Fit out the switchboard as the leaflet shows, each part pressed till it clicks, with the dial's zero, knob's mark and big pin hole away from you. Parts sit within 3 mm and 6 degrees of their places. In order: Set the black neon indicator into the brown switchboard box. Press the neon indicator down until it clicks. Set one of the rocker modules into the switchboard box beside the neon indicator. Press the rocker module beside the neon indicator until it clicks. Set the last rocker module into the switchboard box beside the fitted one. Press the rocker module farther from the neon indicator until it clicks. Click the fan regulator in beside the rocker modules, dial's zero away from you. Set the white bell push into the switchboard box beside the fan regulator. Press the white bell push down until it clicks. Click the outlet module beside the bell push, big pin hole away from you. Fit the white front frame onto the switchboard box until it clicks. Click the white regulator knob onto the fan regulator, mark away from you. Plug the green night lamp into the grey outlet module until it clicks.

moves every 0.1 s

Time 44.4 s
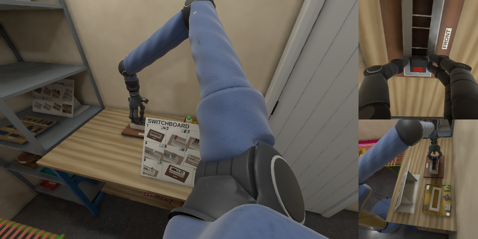C536 R430640445500600499476499403048t500464676i515535678m485535678e517496404 E442536

R500495498t500499500i500501500
R500489499t500499500
R500486496
R499488491t500499500
R497492484
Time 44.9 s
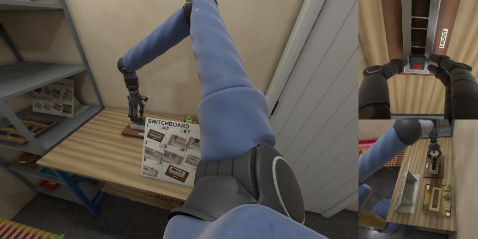C536 R430636443500600500475500403050t500463676i515535678m485536678e518493403 E442536

R494495477
R494497477
R496499482
R498501489
R500504494
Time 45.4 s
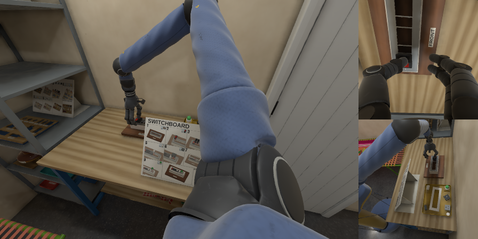C536 R428636434500600500475500403050t500463676i515535678m485536678e518492403 E442536

R500505498
R501507499t500499501
R501510499
R501513499
R501512499t500498501
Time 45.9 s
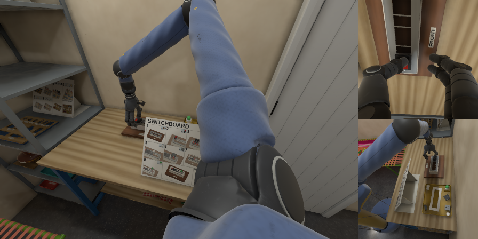C536 R428638435500600501475501403049t500464676i515535678m485536678e516493403 E442536

R501511499
R501511499498499501500t500497502
hold
Rt500496503
R501505498
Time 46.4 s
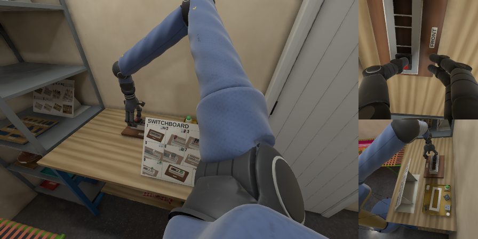C536 R427638435501600504476504403048t500465675i515535678m485536678e515493404 E442536

R501497498t500495503
R504484498496498501500t500500501i500499500m500498500
R509467497497495501500t500499500m500499500e520490496
R522464492499490501500t500501499e530487494
R539478487500485500500t500501499e539492496
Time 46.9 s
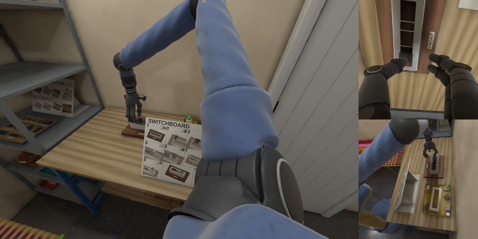C536 R432628433500600501483501401049t500463677i515535678m485535678e525488400 E442536

R549494485500481500500e544498498
R552501486499479499500
R553504486499477499500
R553503486500475499500
R552502485500474499500
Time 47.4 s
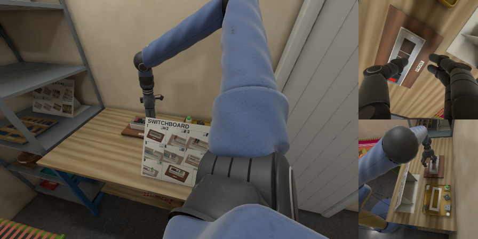C536 R459629426499600500523500403048t500464676i515535678m485535678e551487397 E442536

R551502485500474499500
R551503485500473499500e537495485
R552503486501472499500e533489481
R552502486501471499500e534489480
R552502486500471499500e535491480
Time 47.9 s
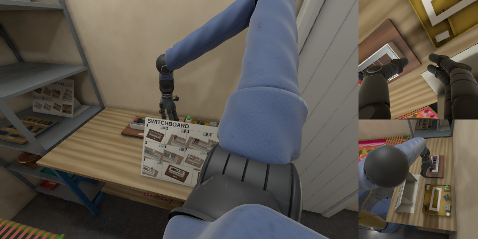C536 R486631419499600500567501426048t500464676i515535678m485535678e573484388 E442536

R553503486500472499500e532490478
R553503486500472499500
R553503485500473499500
R552502486501474499500
R552502486501476499500
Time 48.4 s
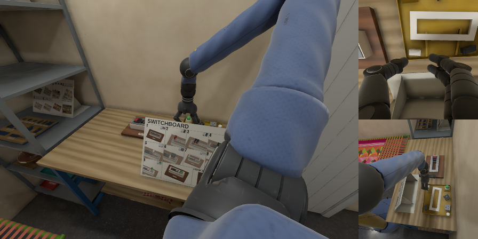C536 R513633412499600500595501468048t500464676i515535678m485535678e590476374 E442536

R552502485500478499500e517483472
R553503485500480499500
R553503486500482499500
R552503486500486500500
R552503486500492500500
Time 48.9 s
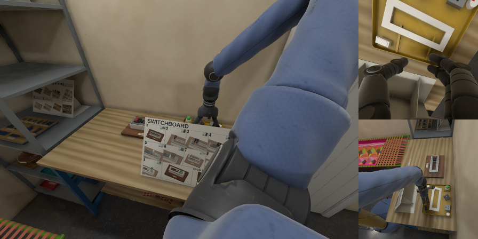C536 R541635405499600500600501503048t500464676i515535678m485535678e600467358 E442536

R544507487
R531513491500500499500
R518516495
R508514498
R502510499
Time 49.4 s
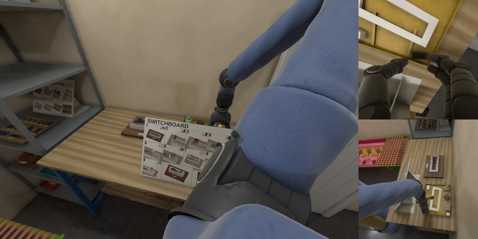C536 R556642401499600500600501505048t500464676i515535678m485535678e604468354 E442536

hold
hold
hold
hold
R500505499
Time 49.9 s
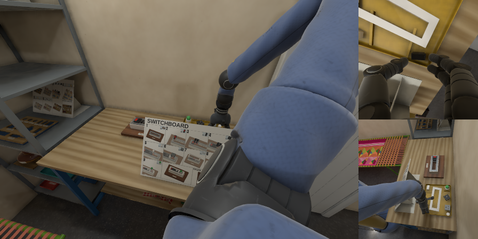C536 R556643401500600500600500505048t500464676i515535678m485535678e604469355 E442536

R500512499
R499517499
R499516499
R500513498
R500508498
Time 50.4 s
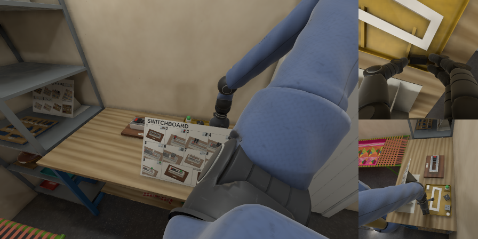C536 R556651401500600500600500505048t500464676i515535678m485535678e605475360 E442536

R500504498
R500500499
hold
Rt500503500i500496500m500496500
Rt500504500m500495500
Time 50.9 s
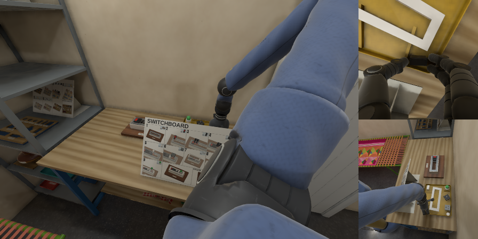C536 R556653401500600500600500505045t500465676i515533678m485533678e605476362 E442536

Rt500504500i500496500
Rt500501500i500501500m500501500
Rt500505499i500496499m500496499
Rt500512497i500491498m500491498
Rt500517495i500487497m500486497
Rm500488497
R500497499t500517495i500486497m500487497
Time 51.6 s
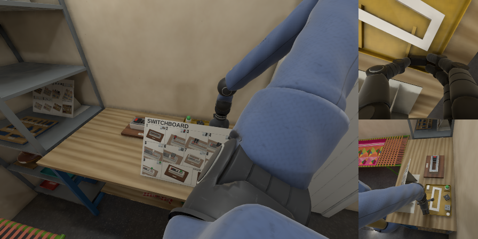C536 R556652401500600500600500505037t500469676i515530677m485529678e605476362 E442536

R500494499
R500491499
R500487499i500487497
R500484498
R500484498t500515496i500488497m500489497
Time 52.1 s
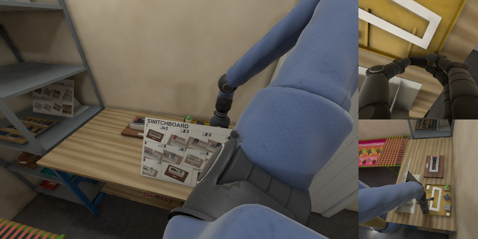C536 R556647401500600500600500505037t500469676i515529678m485529678e604472358 E442536

R500486499t500514496i500489497
R500491499
Rm500490497
Rt500513496
Ri500490497
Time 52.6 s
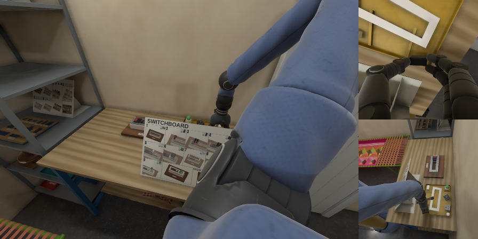C536 R556644401500600500600500505037t500469676i515529678m485529678e604470356 E442536

R498498500500501500500
R491497502500503500500
R482496505500505500500
R469495509500510500500
R457494513500516500500
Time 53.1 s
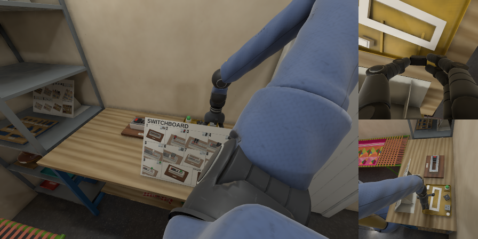C536 R546643405500600500600500493037t500469676i515529678m485529678e602472360 E442536

R451493516500520500500
R448493517501524500500
R448492517501527501500
R448492516501528501500
R447492516500530501500e482526533
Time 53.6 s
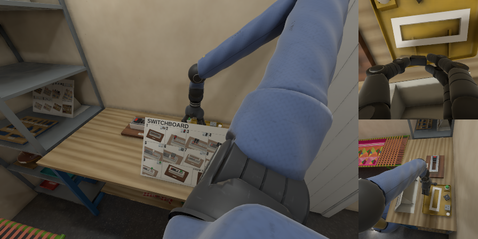C536 R518640414500600501586501448037t500469676i515529678m485529678e596482375 E442536

R448492516500531500500
R449493516501532500500
R451493515501531500500
R456493513501528500500
R462493512501524500500e481527524
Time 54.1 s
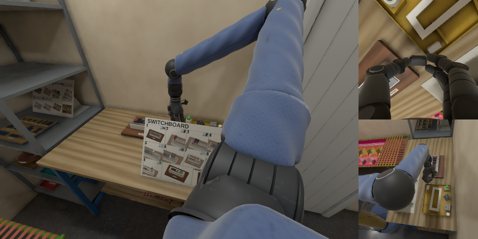C536 R493637423502600502546501411037t500469676i515529678m485529678e583495391 E442536

R465494511501522501500e480522520
R465494511501521501500
R465493511501520500500
R464493511500520500500e459488510
R460493512500521501500e450480506
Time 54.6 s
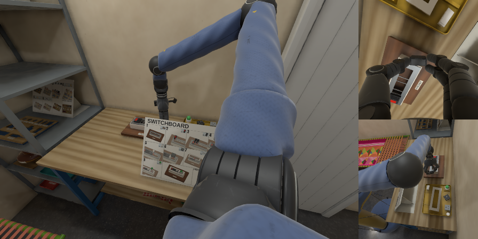C536 R474634429503600501509501400037t500469676i515529678m485529678e566497398 E442536

R456493514501522501500
R452492515501521500500
R450492517500519500500
R449492517500514501500
R451493516501509501500
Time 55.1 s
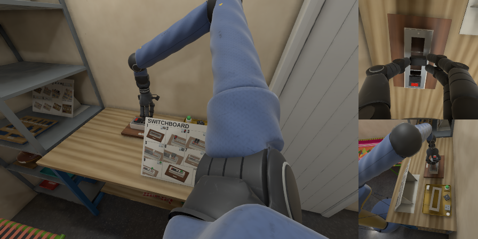C536 R448631438504600501476502403037t500469676i515529678m485529678e538491402 E442536

R460495512501504501500
R469499509
R482503506
R490505503
R495503501
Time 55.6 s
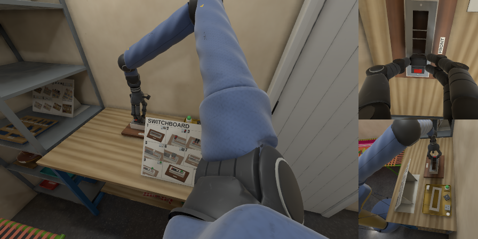C536 R436633443504600501474502404037t500469676i515529678m485529678e522491402 E442536

hold
R500498498
hold
hold
hold
R501504499
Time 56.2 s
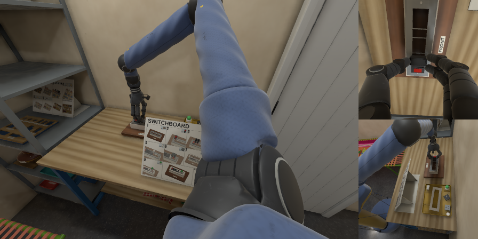C536 R436633443503600502474502403037t500469676i515529678m485529678e522492402 E442536

R501509499
R501509499
R500507499
R500508498
R500508498
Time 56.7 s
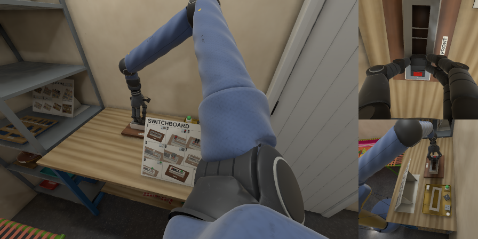C536 R436638443503600502474502403037t500469676i515530678m485529678e521494404 E442536

R501506499t500515496i500488497
R501503499t500516495m500489497
Ri500487497
hold
Rt500512496i500490497m500491498
Rt500504499i500497499m500497499
Rt500499500i500501500m500501500
Rt500498500i500502500m500502500
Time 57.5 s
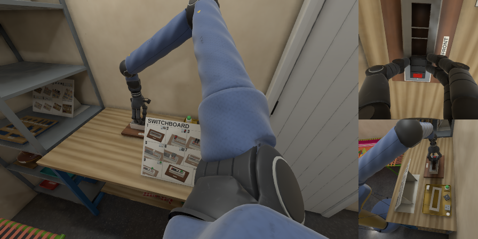C536 R436640443503600502474502403040t500468676i515531678m485530677e521495404 E442536

Rt500497500i500503500m500503500
Rt500496500i500504500m500504500
hold
hold
R500496498m500501500
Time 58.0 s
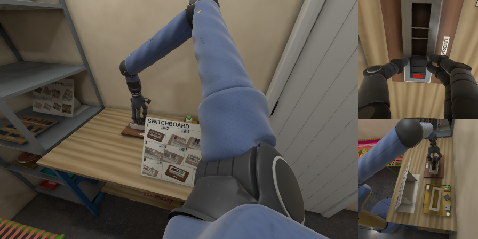C536 R436640443503600502474502403048t500463676i515535678m485534677e521495404 E442536

R500492498i500501500m500501500
R500487498t500499500
R499487494
R498490488500500501500
R496494481499500502500
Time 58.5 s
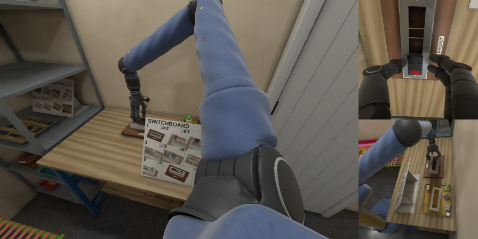C536 R435636440502600502474502403050t500463676i515535678m485535677e522493403 E442536

R495496477499500502500m500501500
R496498480
R497500486499500501500
R498502493
R500504497
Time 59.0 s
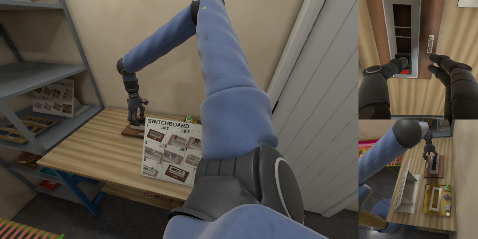C536 R433636433500600500474500403050t500463676i515535678m485536677e524493403 E442536

R500505499
R500508499t500499501m500500501
R500511499
R500514499
Rt500498502
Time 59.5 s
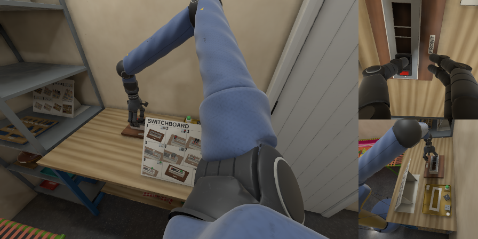C536 R433638434501600502474502404049t500464675i515535678m485536678e522494404 E442536

R501510498
Rt500497502
hold
R501509498t500496503
R501501498
R502491499t500501502i500496500m500495500
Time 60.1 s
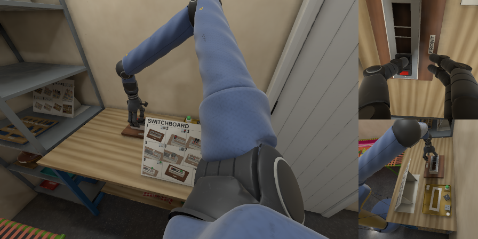C536 R433638434501600503474503404050t500463677i515535678m485536678e522493404 E442536

R506476500497498501500t500505500i500490500
R514463500498497501500t500507499i500495500m500494500
R531470501499495501500t500507499i500496500m500494500
R546487505500493500500t500506500i500497501m500494500
R553500508500492500500t500507498i500494499m500495498e546511502
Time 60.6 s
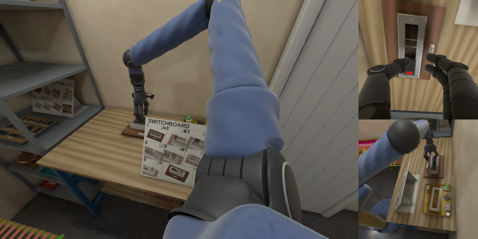C536 R445627435499600501481501402034t500471677i515528678m485528678e538489401 E442536

R553504509500491499500t500502500i500498500m500498500
R554505509500490499500
R553504508500490499500
R553503507500490499500
R553503507500489499500
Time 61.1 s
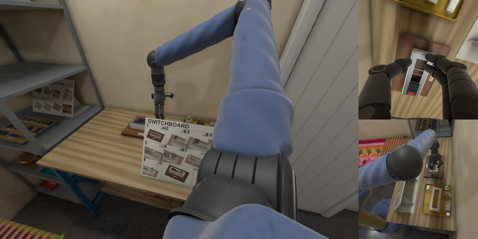C536 R473630440499600500498500400030t500473677i515526678m485526678e564495399 E442536

R553503508501489499500
R552504508501489499500e534505489
R552503508501490499500e529500487
R553503508501490498500
R553503508501490499500
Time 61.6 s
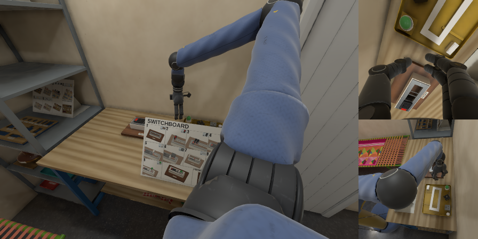C536 R500633444499600500518500402030t500473677i515526678m485526678e584497391 E442536

R553503508500491499500
R554503508500492499500
R553503509501493499500
R552503508501495499500
R549504507
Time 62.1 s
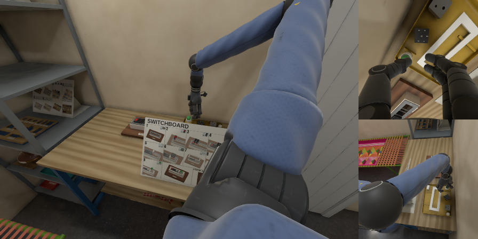C536 R528635449499600500532500405030t500473677i515526678m485526678e595491381 E442536

R538508505
R525513503
R513514501
R505511500
R502506499
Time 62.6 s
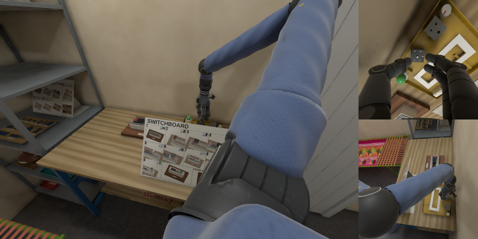C536 R540642451500600500532500405030t500473677i515526678m485526678e598492380 E442536

hold
R500498498
hold
hold
hold
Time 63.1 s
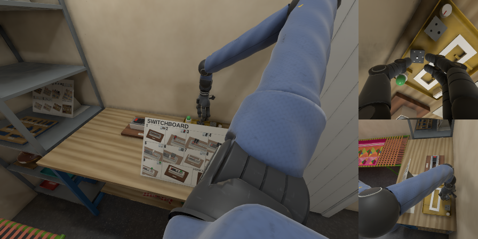C536 R540643451500600500532500405030t500473677i515526678m485526678e598492380 E442536

R499504499
R499510499
R500514499
R500513499
R500511498
